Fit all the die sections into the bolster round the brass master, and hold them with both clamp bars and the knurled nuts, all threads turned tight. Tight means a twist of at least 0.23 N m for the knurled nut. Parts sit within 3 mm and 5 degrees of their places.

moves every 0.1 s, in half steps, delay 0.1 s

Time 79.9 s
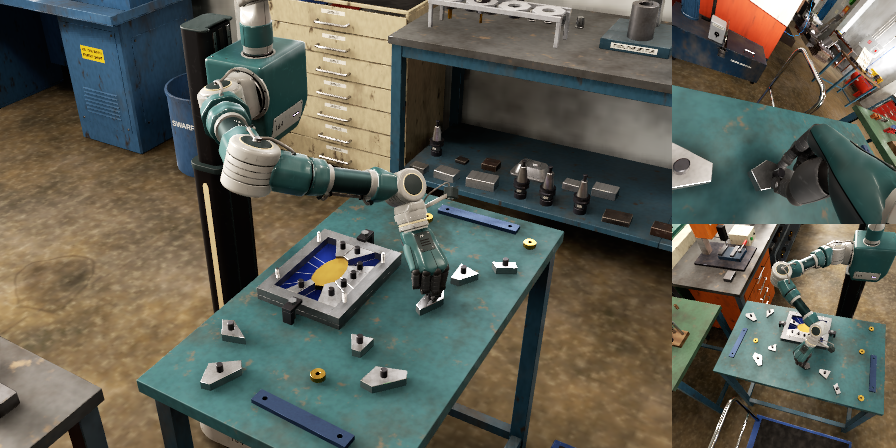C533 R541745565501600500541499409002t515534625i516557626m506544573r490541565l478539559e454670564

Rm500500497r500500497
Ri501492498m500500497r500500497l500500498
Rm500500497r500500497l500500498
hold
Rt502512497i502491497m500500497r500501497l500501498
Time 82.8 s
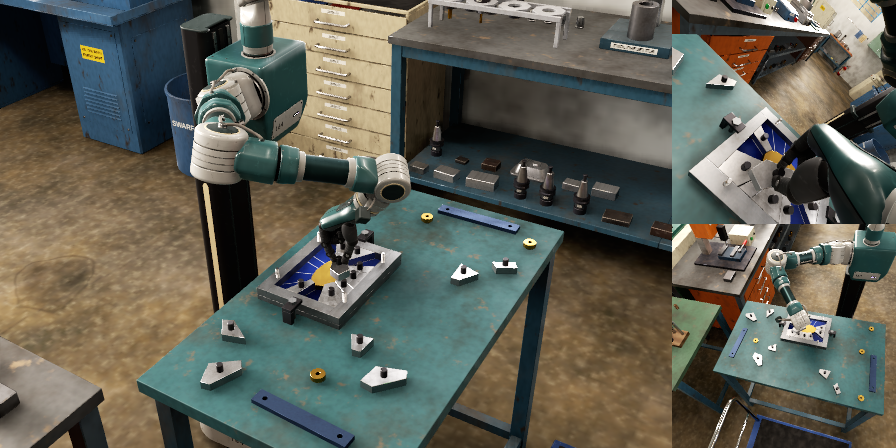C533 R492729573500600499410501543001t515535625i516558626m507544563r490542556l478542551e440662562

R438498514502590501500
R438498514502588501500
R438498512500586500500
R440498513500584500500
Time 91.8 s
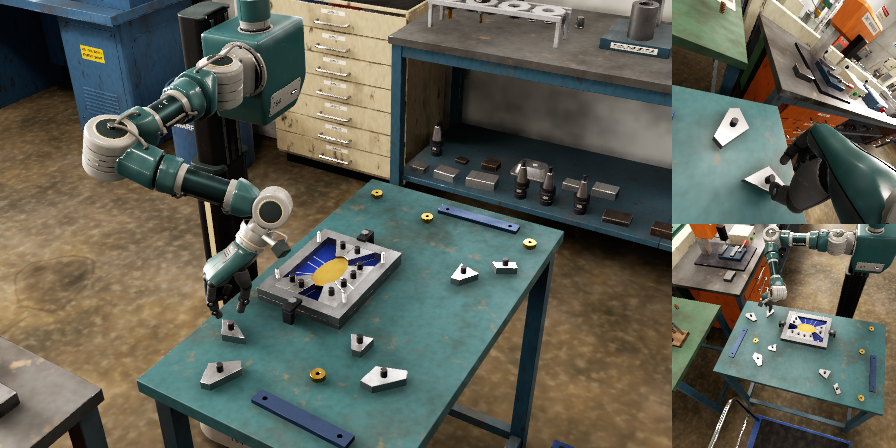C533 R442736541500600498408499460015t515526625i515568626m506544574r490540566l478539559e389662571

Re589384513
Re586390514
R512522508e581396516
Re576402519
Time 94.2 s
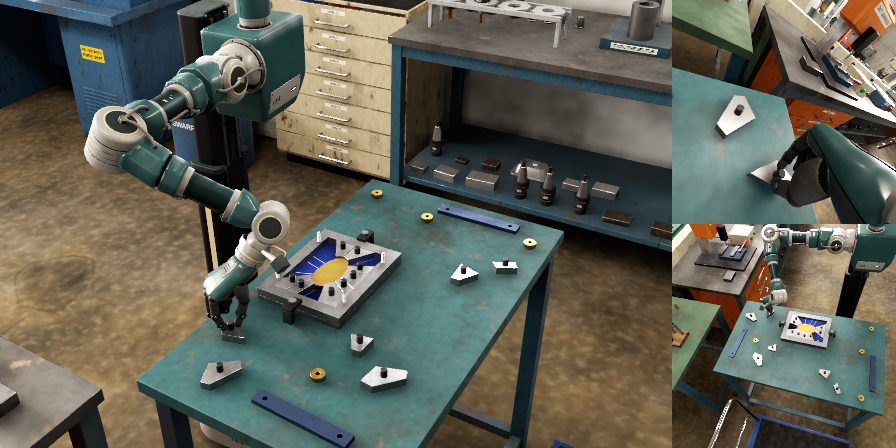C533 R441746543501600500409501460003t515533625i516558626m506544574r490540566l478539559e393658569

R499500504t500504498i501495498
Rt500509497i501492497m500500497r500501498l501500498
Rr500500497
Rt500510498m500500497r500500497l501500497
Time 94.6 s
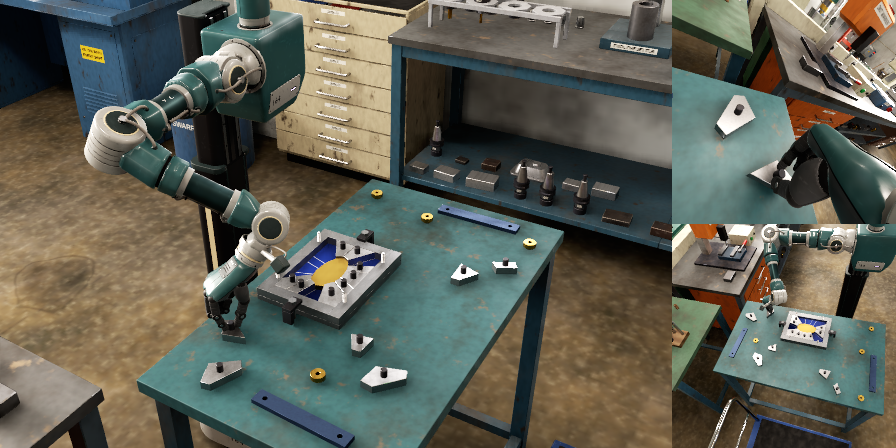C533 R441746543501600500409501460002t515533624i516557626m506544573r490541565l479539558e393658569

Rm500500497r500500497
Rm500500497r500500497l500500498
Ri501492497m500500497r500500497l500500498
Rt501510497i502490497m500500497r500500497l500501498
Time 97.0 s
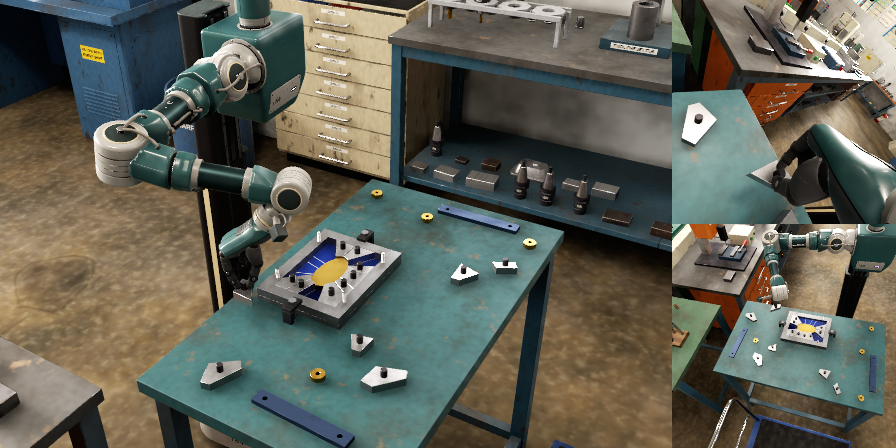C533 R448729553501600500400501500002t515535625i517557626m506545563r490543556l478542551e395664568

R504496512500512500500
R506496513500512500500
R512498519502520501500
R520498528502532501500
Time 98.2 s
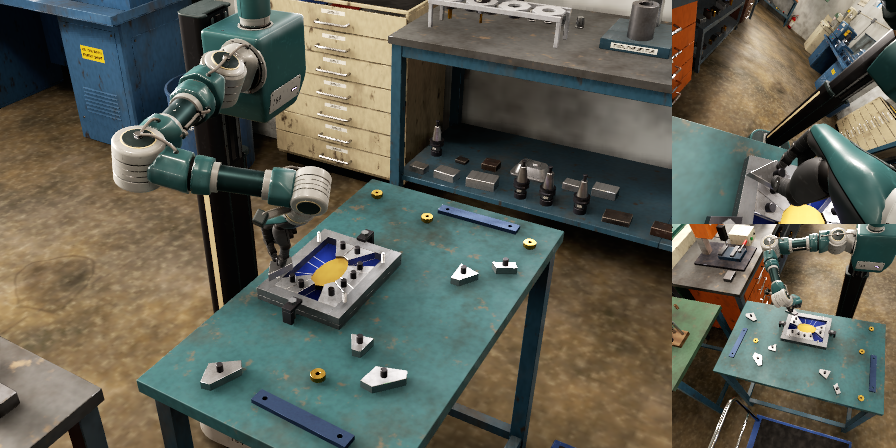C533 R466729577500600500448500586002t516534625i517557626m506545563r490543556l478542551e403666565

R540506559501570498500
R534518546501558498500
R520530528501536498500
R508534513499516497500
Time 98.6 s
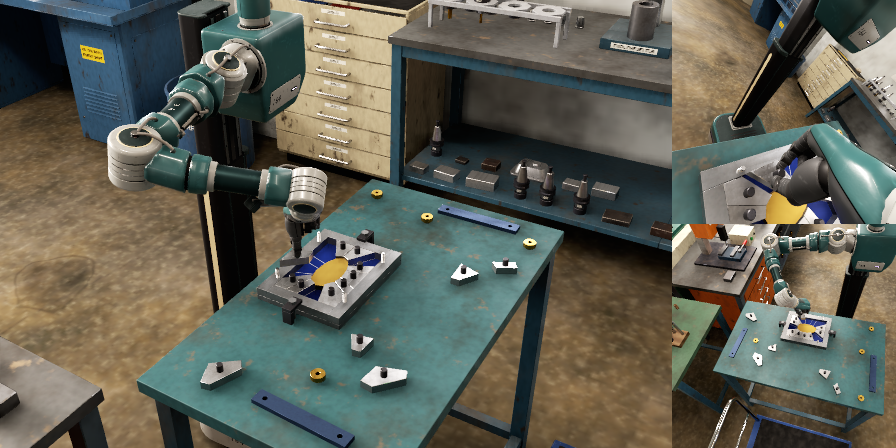C533 R473732586500600501487499599002t516534625i517557626m506545563r490543556l478542551e401665565

R501524504
hold
R499500504
R499498504500500500500
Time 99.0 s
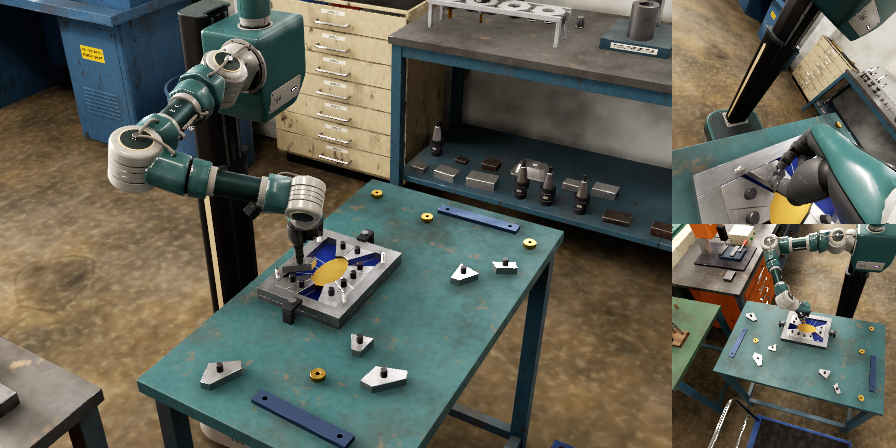C533 R473736586501600500488500599002t516534625i517557626m506545563r490543556l478542551e401666566

hold
hold
R499502502501496496500
R499506502504494495500
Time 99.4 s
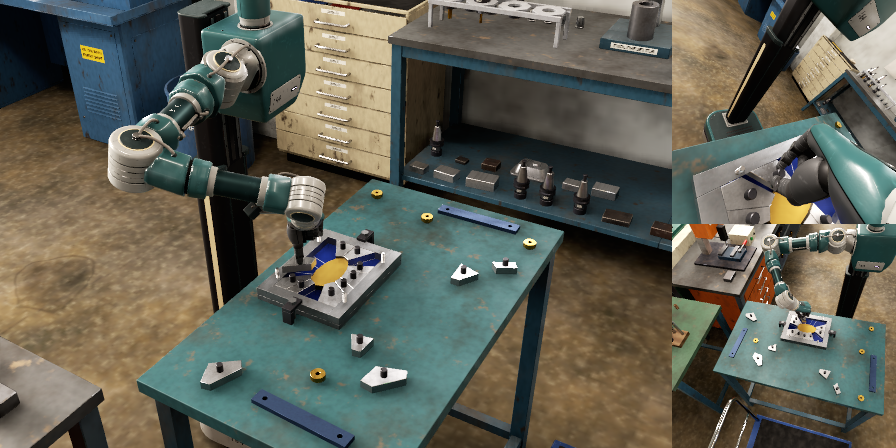C533 R473736586501600500488500599002t516534625i517557626m506545563r490543556l478542551e401666566

R499508502
R499506502
R499506502
R499506504
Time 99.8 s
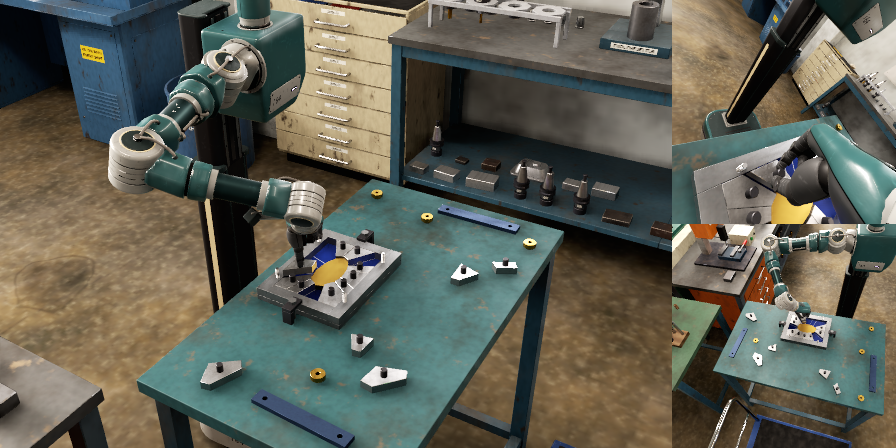C533 R473738586503600502486498599002t516534625i517557626m506545563r490543556l478542551e402666565

R495504502
R493502502
R494502500
R497504501
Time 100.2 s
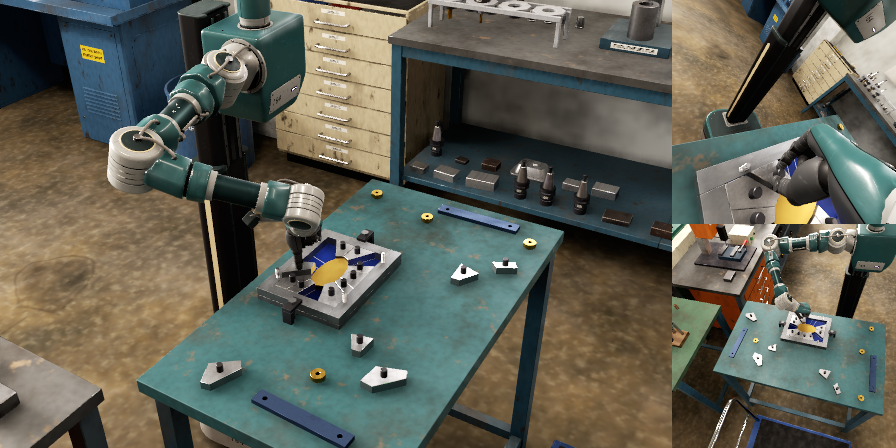C533 R472739586503600502486498599002t516534625i517557626m506545563r490543556l478542551e401666566

R499508502
R499510502
R499512502
R499510502
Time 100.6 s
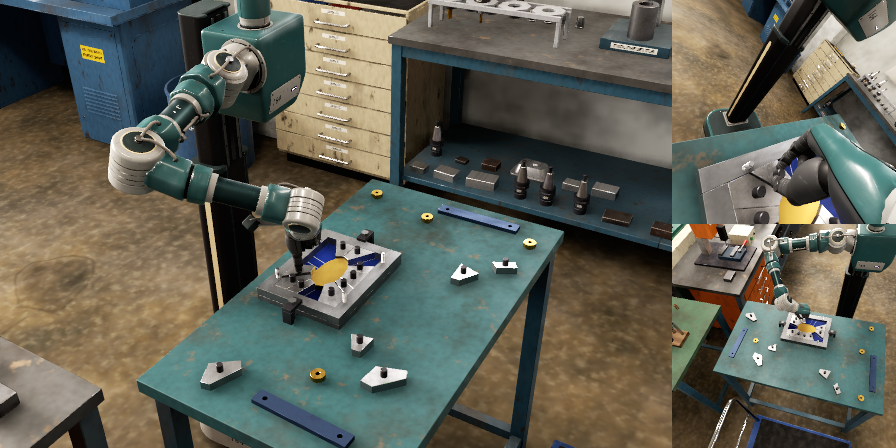C533 R472741586503600502486498599002t516534625i517557626m506545563r490543556l478542551e402667565

R499506502
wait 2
R499500502t501506498i500494498
R499498502t501500500i500499500
R499488502t500499500i500501500
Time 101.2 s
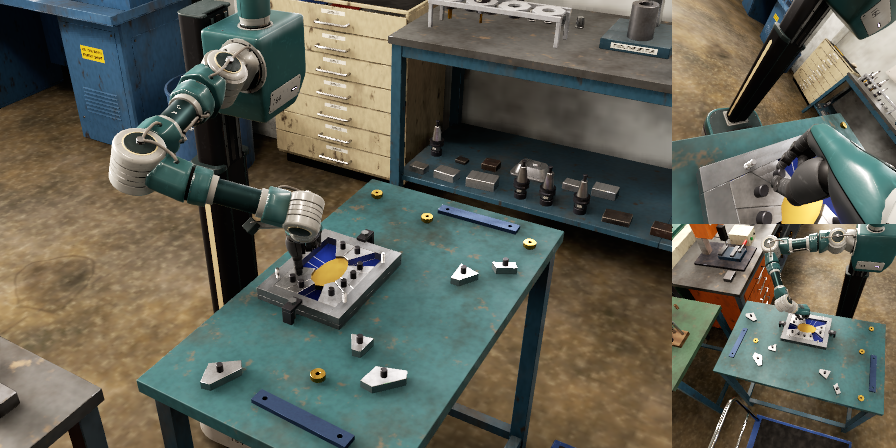C533 R472743586503600502486498599002t516534625i516557626m506545563r490543556l478542551e402667565

R499476502t500498500i500501500
R498460495501496498500t500498500i500502500
R491450484501488498500t500497500i500502500
R478458456498472499500t499493500i499509500m500498503r500498504l501498502
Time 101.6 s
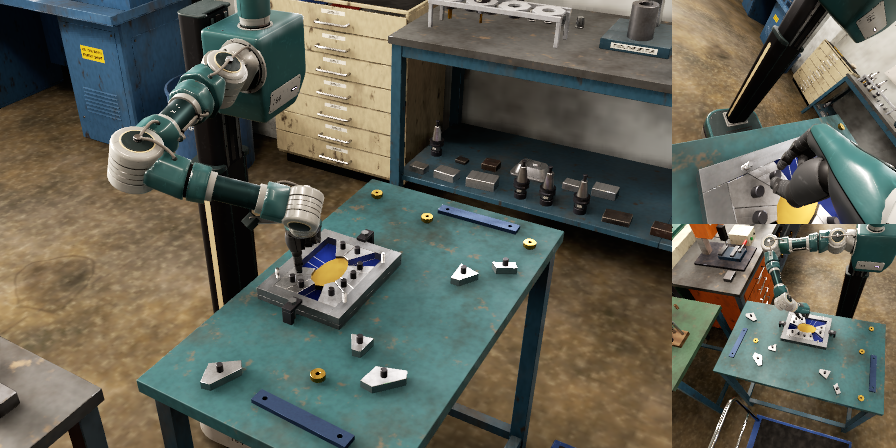C533 R472737585503600502484498599006t516532625i516559626m506545563r490543556l478542551e400666566

R466476428497456501500i499508499m500499504r500499503l500499503
R458490409497444501500t499497499m500499507r500498507l501498505
R454496398497438501500t500499500r500500504l500499504
R450498395497436501500m500500502r500500504
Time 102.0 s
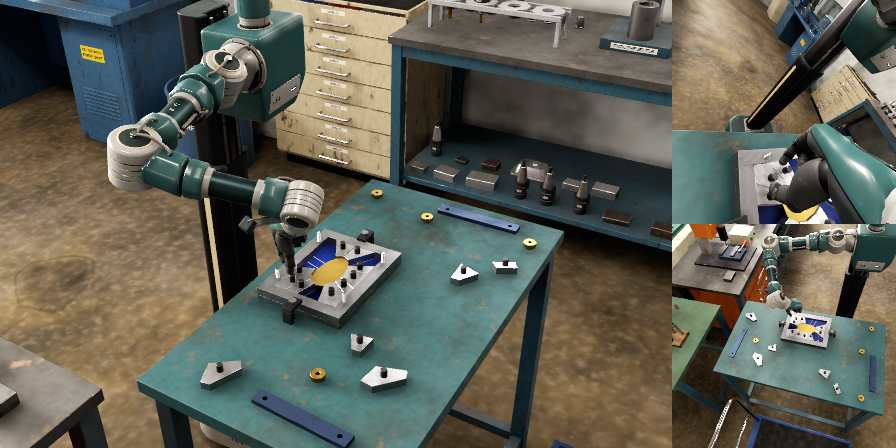C533 R466733572503600502458499591015t515526625i516567625m506544567r490541560l478540554e402666565

R449498394497436501500m500500502r500500502l500500502
R449500394496434501500m500500502r500500502
R449500394496434501500t500501500l500500502
R451498393495436502500i500499500m500500502r500499501
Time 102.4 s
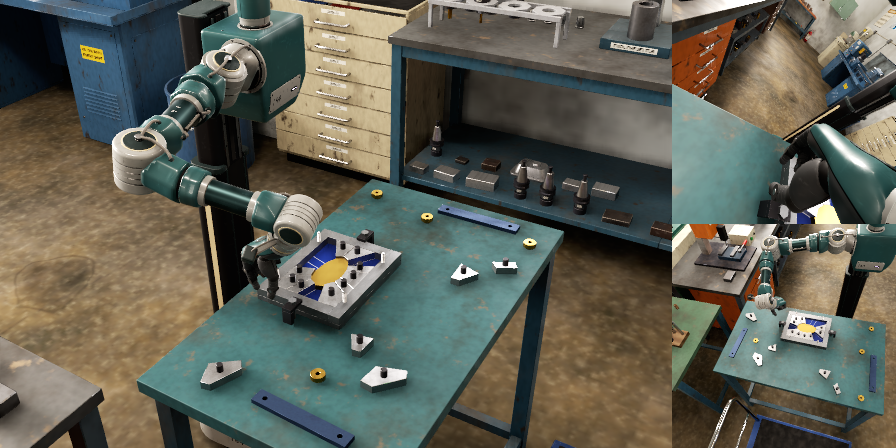C533 R456732549503600502423501564015t515526625i515568625m506544571r490541564l478540558e404667565

R451498393495436502500m500500502r500499501
R450500397495436502500m500500502r500499501l501499501
R452506402497440503500
R459518419497450503500
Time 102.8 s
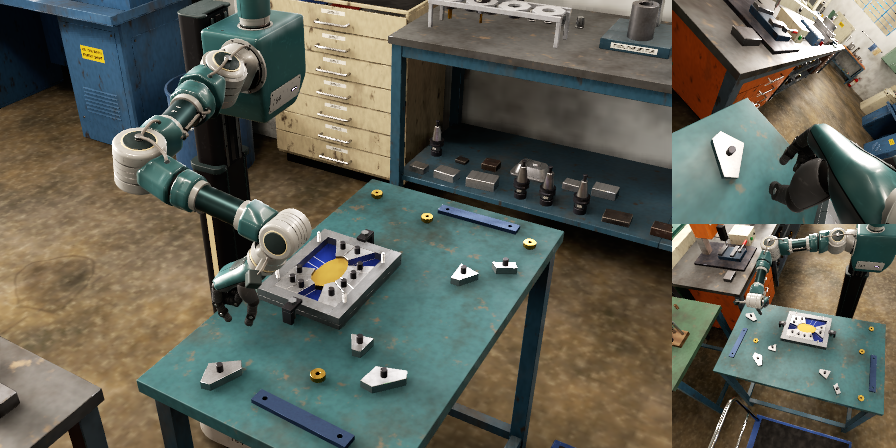C533 R447732527502600501403501524014t515526625i516567625m507543573r490540566l478539559e403666565

R471532439497462501500
R483538464496476501500
R493538485
R496524499497496501500
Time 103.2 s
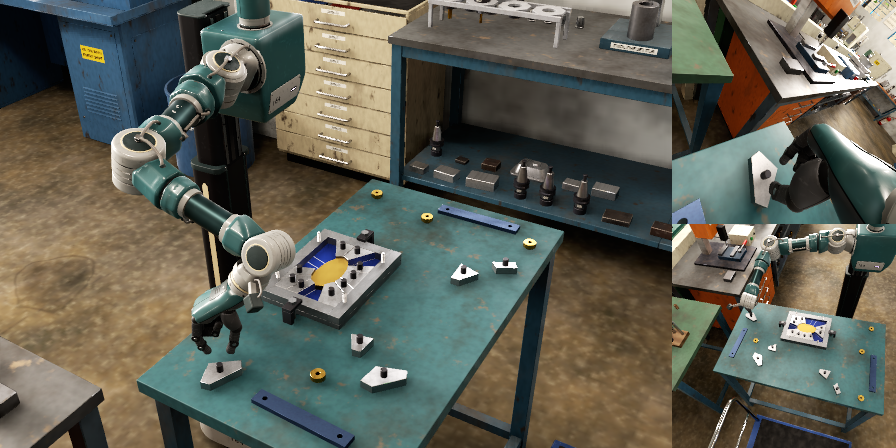C533 R440739513500600500400500496014t515526625i516567625m507543574r490540566l479539560e403667565

hold
hold
hold
R499510502500498500500t500506500i500495500e497514501
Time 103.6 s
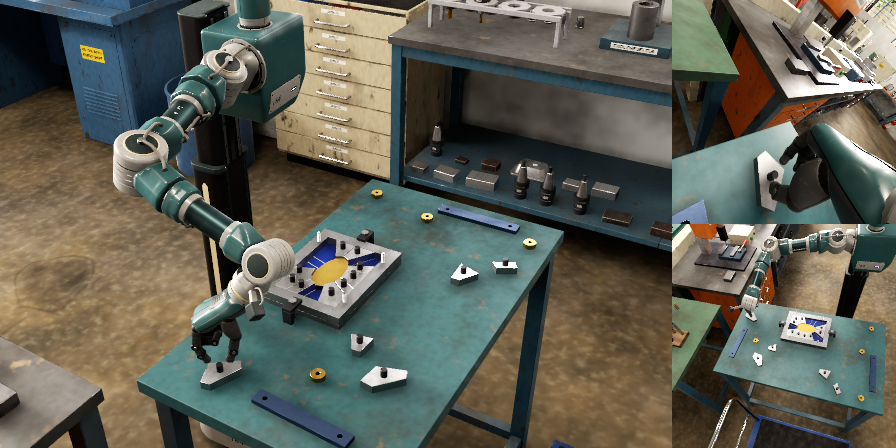C533 R440741513500600499400500495014t515526625i516567625m507543574r490540566l479539560e404668565

R499520504501496498500
R499522504499496497500t500506500i500495500
R499514502498498499500t500506500i500495500
R499510502t500505500i500495500
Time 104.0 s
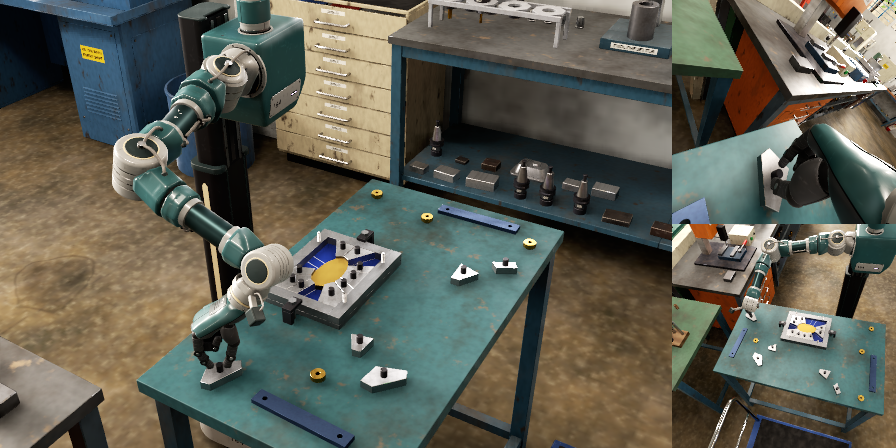C533 R440745513501600499400501492005t515532625i516562626m507543574r490540566l479539560e403670565

R499506502t500500499i501495500
Rt500503499i500498500
R499500504t501508498i501495498m500500499r500500499l500501499
Rt501511497i501494497m500500497r500500497l501500497
Rl501500497
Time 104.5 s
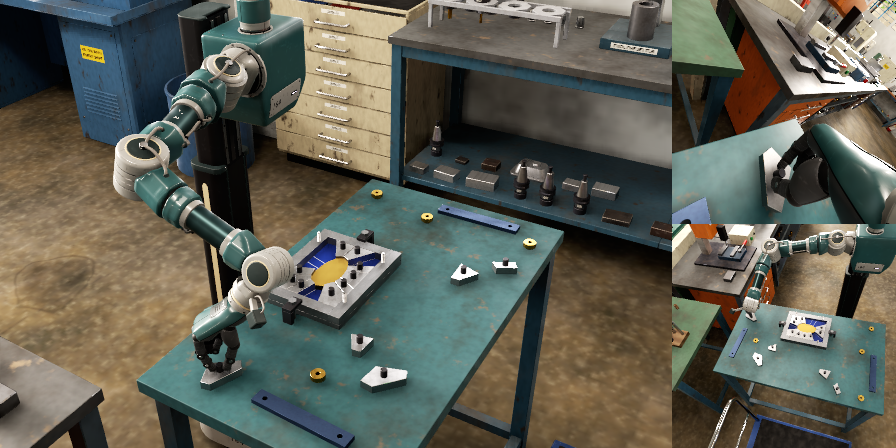C533 R440746513501600499400501492002t515534625i516558626m507544574r490540566l479539560e404670565

Ri501493498m500500497r500500497l501500497
Rm500500497r500500497l500500497
Rt500508498m500500497r500500497
hold
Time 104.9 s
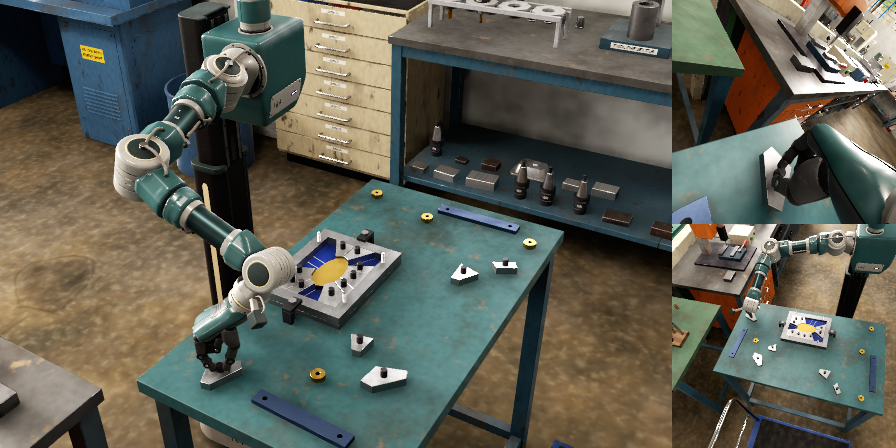C533 R440746513501600499400501492001t516535624i516559625m507544570r490540562l479539556e404670565

Rt500511497i501492497m500500497r500501498l500501498
Rt501514496i502489496m500500497r500501498
R499498504m500500497r500501498l500501498
R499488504m500500497r500501498
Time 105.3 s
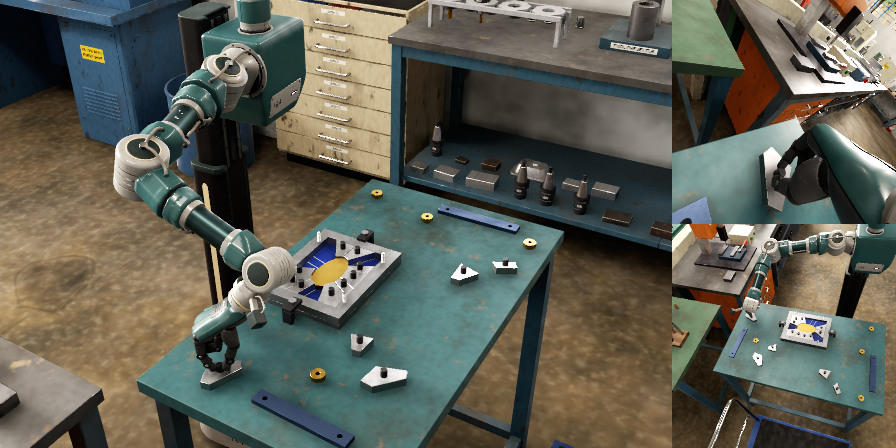C533 R440746513501600499400501492001t515535625i516558625m507544566r490541559l479540553e404670565

R499472504m500501498l500501499
R501448504i501488496m500501498r499501499l500501499
R504432512500498500500r499501499
R517426536500488500500
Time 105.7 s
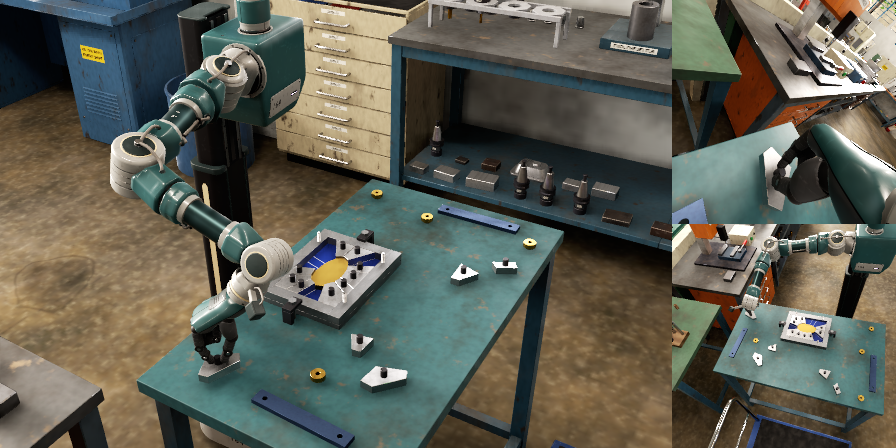C533 R440740513501600499400501492001t515536625i516559625m507545563r490542557l478541552e402669565

R530434564500478500500
R544456590500470500500
R551478606500466500500
R556494611502464501500
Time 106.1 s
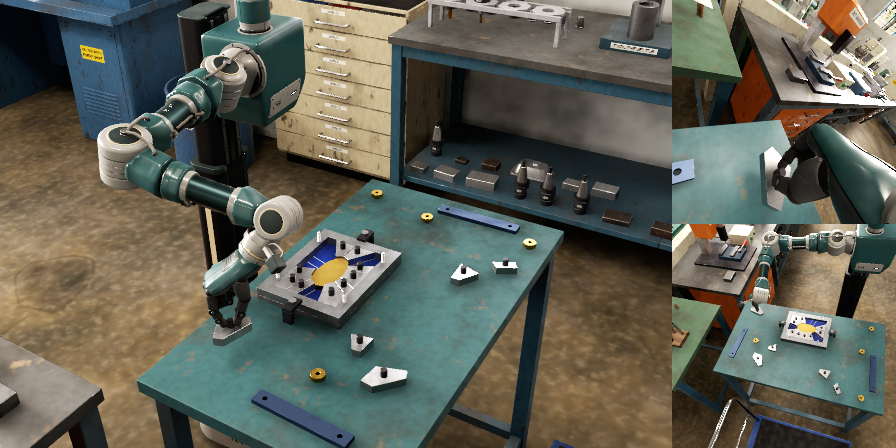C533 R448729530501600499404501473001t515536625i516559625m507545563r490542556l478541551e396665567

R556498611502464501500
R558500612502466501500
R556500611500468500500
R551500601501472498500
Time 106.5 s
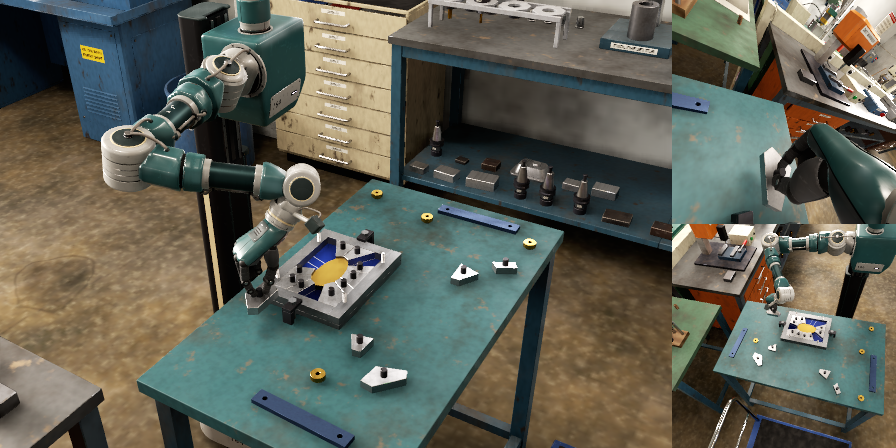C533 R460729552501600499413500450001t515536625i516559625m507545563r490542556l478541551e400667566

R545500588503476499500
R542500583502478501500
R547498593502476501500e571478481
R553498606502474501500
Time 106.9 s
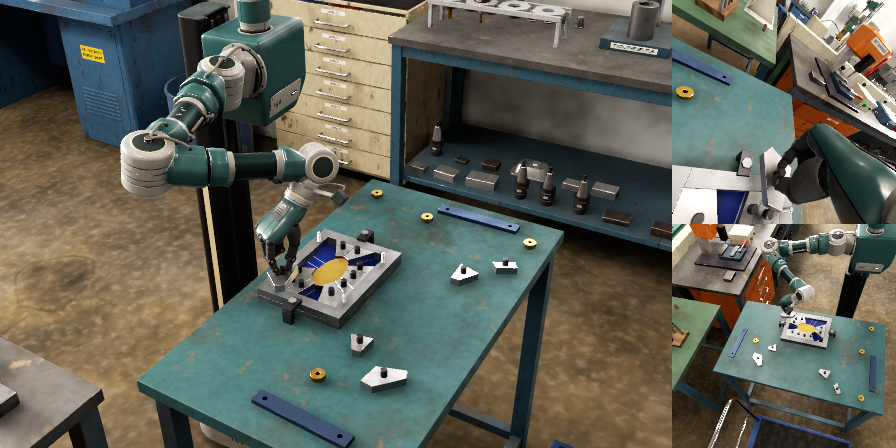C533 R469729570501600499423500436001t515536625i516559625m507545563r490542556l478541551e412666562

R557498614501474498500e607484485
R557500614501474498500e622482491
R556498611501476498500
R551498606502478501500
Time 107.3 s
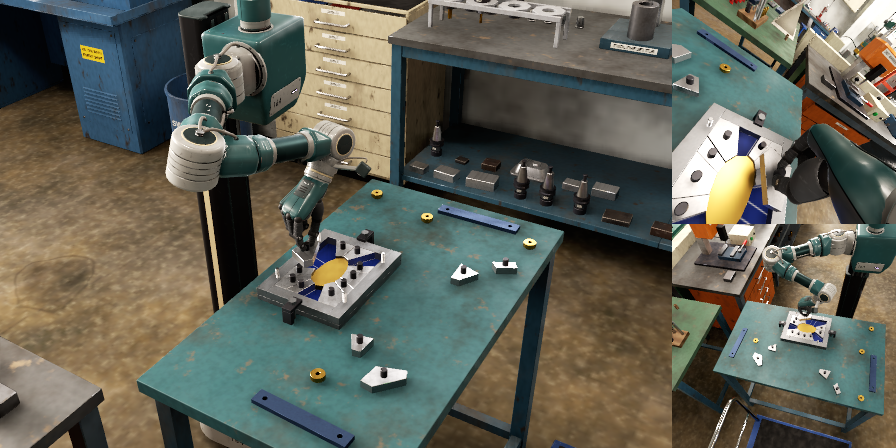C533 R480729593502600499436501423001t515536625i516559625m507545563r490542556l478541551e437663561

R543506592502482501500
R534518572502486501500
R519528541
R507530517501496498500
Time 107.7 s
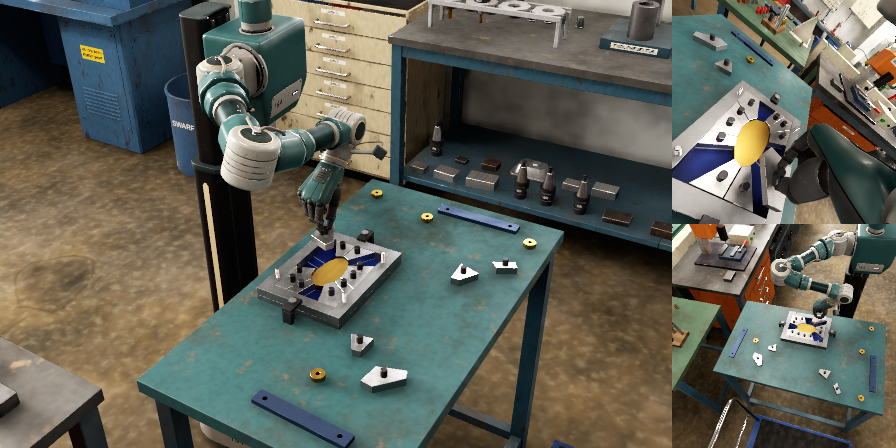C533 R487732607501600500444501417001t515536625i516559625m507545563r490542556l478541551e454666564

R499520504
hold
hold
hold
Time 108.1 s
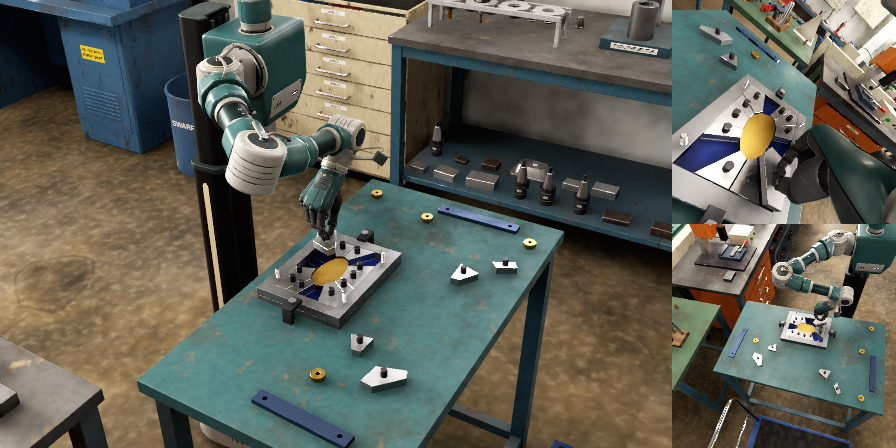C533 R487736607502600500445501417001t515536625i516559625m507545563r490542556l478541551e456669565

R501500503499500502500
R501504503498498506500e511490504
R501506503e514486503
R501504503e510484501
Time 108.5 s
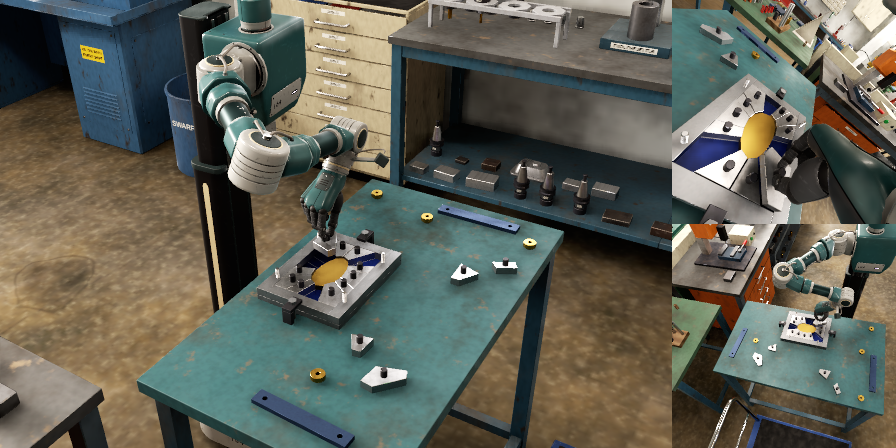C533 R487736607500600499445499416001t515536625i516559625m507545563r490542556l478541551e458668565

R499506504e504488501
R499502504e504486501
R498502506e508486503
R499502508e509486503
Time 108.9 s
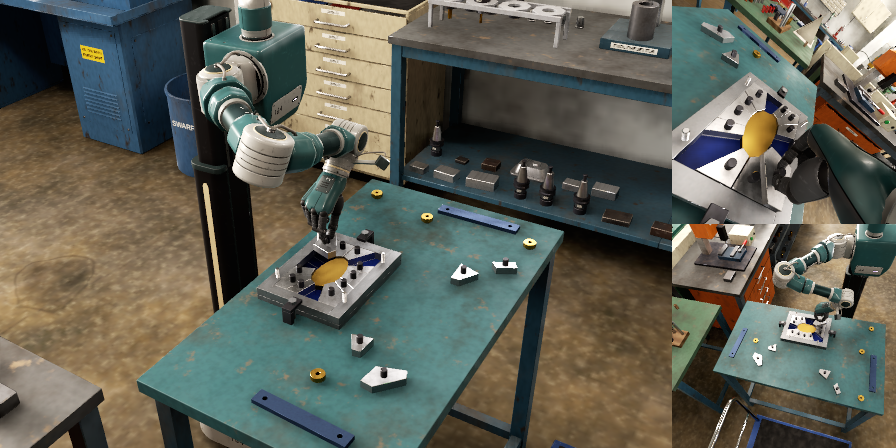C533 R487738607500600499445499416001t515536625i516559625m507545563r490542556l478541551e460666566

R499506508e509488503
R500508506e508490503
R499508504e507488505
R501508503e504490501
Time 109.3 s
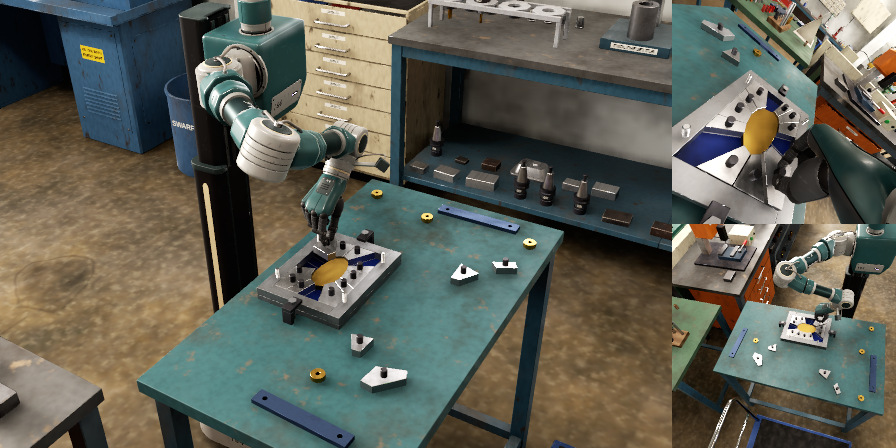C533 R487740608500600499445499416000t515537625i516560626m507545563r490542556l478541551e462663567

R501510503e502496501
R501510503
hold
R501500504
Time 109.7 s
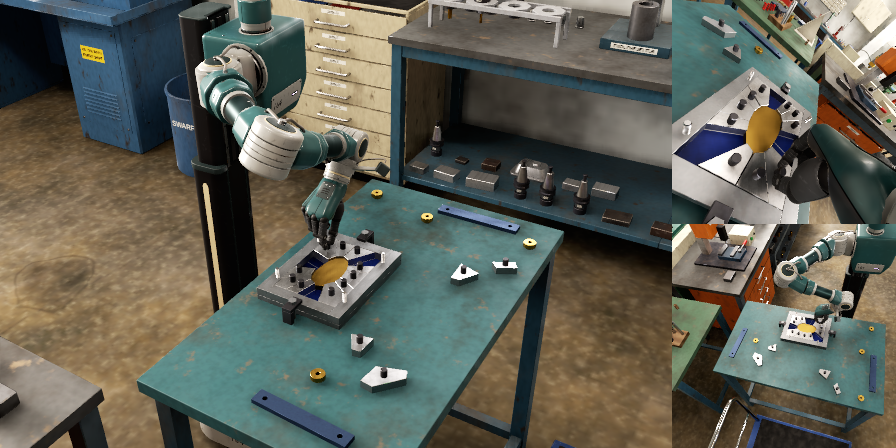C533 R487742608500600499445499416000t515537624i516560626m507545563r490542556l478541551e464662567

Rt502511496r500501499
hold
R501502504t501508498i501490497
R501500504t500503499i500496499
R501496504t500499500i500501500r500499500
R499488504t500498500i500501500e496486499
R501476503t500498500i500501499
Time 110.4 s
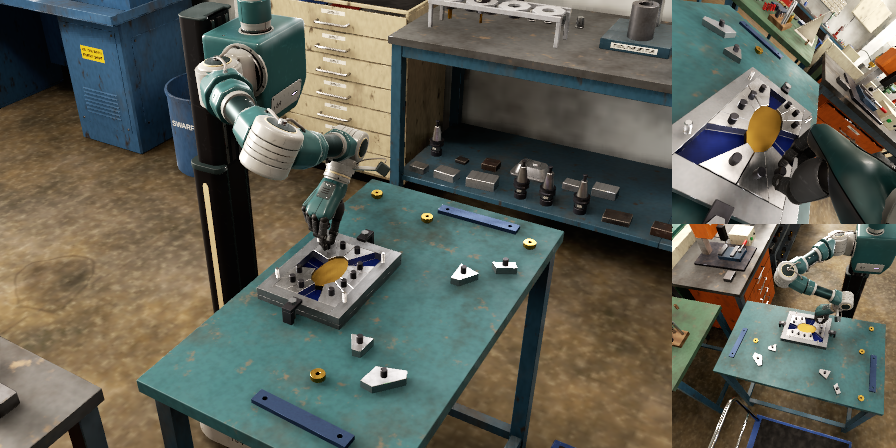C533 R487742608500600499445499416002t515536624i515562626m507545563r490542556l478541551e464662567

R510458501500498500500t500497500i500501499e501452503
R526450499500496500500t500493500i499505500m500500502r500500502l500499501e504448506
R557462495500492500500t500491500i499506500r500500504l501498503e517462511
R587482489500488500500i500504500m500499507r500499503l501498505e530482517
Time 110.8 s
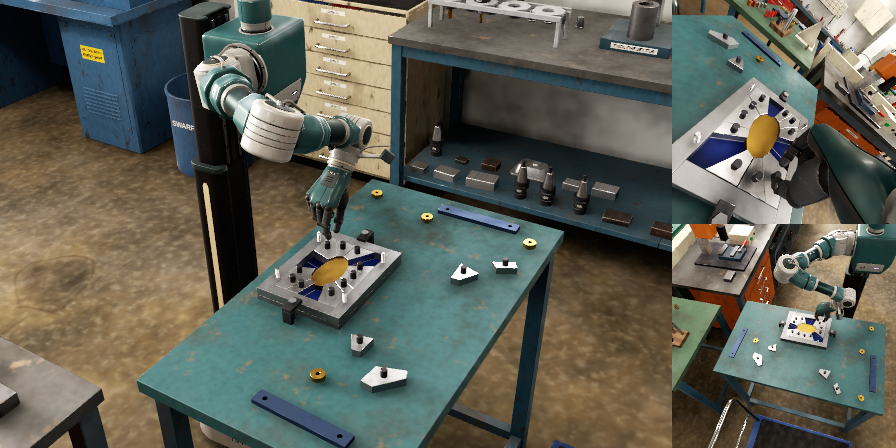C533 R493733607500600499448499415011t515530624i515566626m507545564r490542558l478540553e466653569

R610492484500486500500t500497500i500501500m500499504r500499506
R619498483500484500500m499499507
R621498484501484498500m499500505r500500504l500500502
R621500484499482497500m500500505r500500502
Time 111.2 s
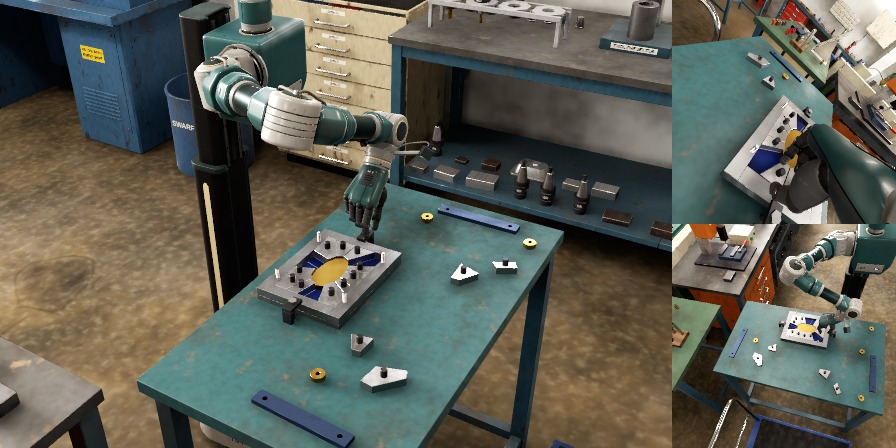C533 R517732603499600499457499410014t515526624i515568626m506543572r490541564l479539557e475652574

R619498483499482497500r500500502l500500502
R621500484501482498500
R621500484501484498500l500500502
R621500484499484497500
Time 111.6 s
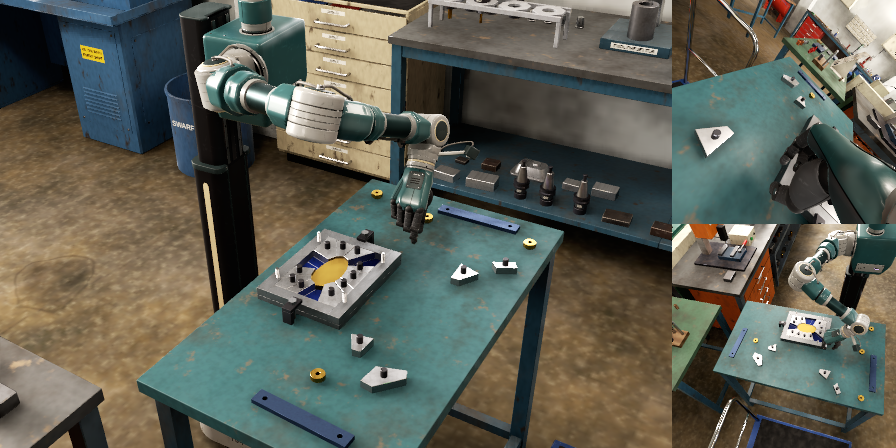C533 R539732600499600499467499405014t515526624i515568626m507543574r490541566l478539559e483653580

R621500484499484497500
R619500481499482497500
R617502482499482497500
R612504483499484496500
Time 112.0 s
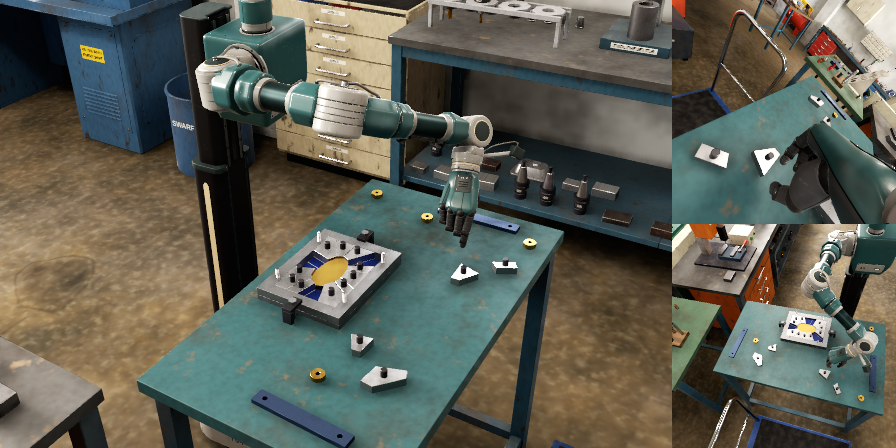C533 R564732596500600499479499402014t515526624i515568626m507543574r490541566l478539560e495656591

R594514487499486497500
R572526490499490497500
R543536494499494497500
R520538499
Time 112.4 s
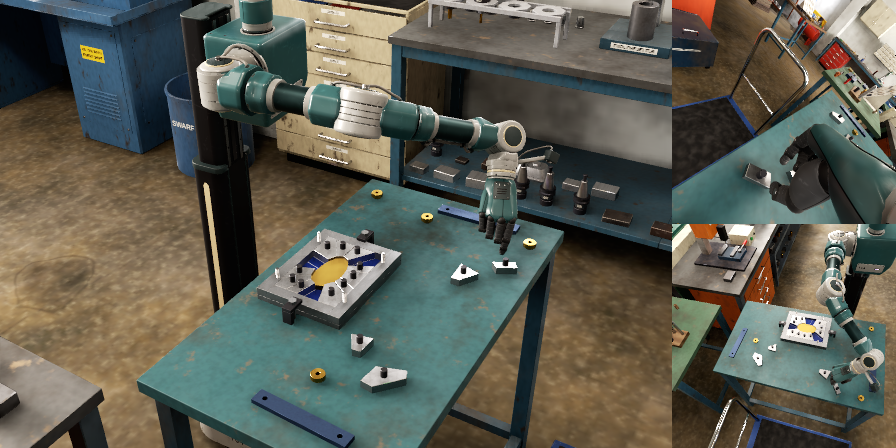C533 R582736594500600499487499401014t515526624i515568626m507543574r490541566l478539560e505663605

R504524499
R499510502
hold
R497500503
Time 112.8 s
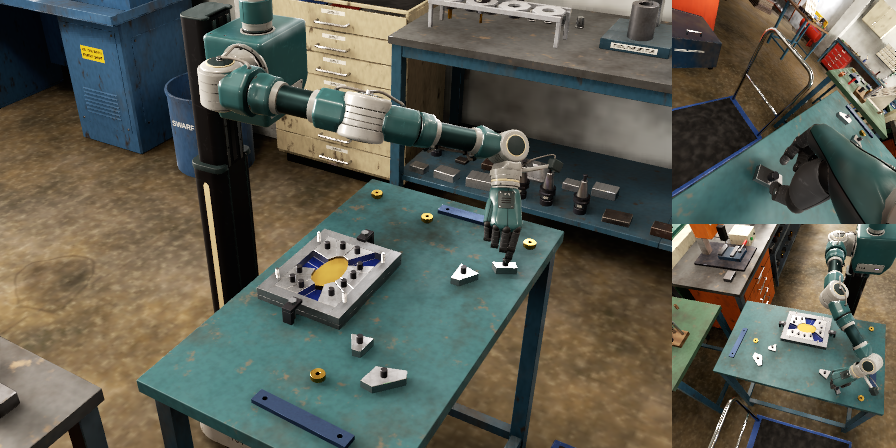C533 R584740593501600499488499401014t515526624i515568626m507543574r490541566l478539560e506667608

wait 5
R497498503
hold
hold
hold
R497510503500496500500t500505500i500494500
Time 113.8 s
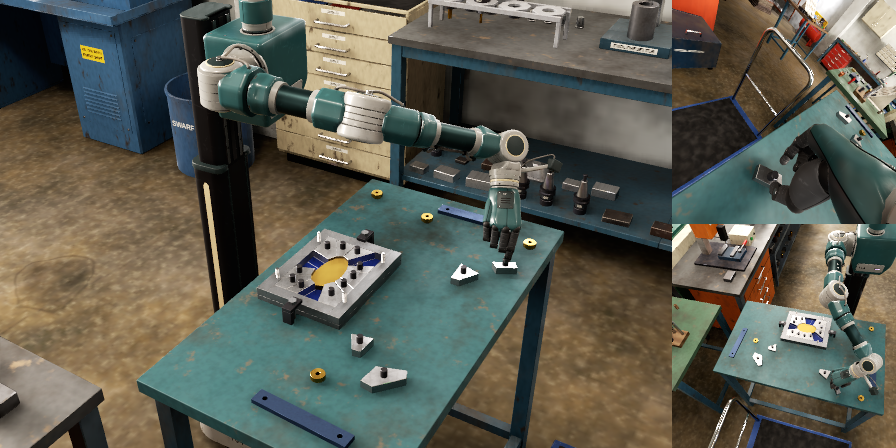C533 R584740593501600499487499401014t515526624i515568626m507543574r490541566l478539560e506667608

R497520503500494500500
R497524503t500505500i500493500
R499518502500498500500t500505500i501493500
R499510502t500504500i501493500
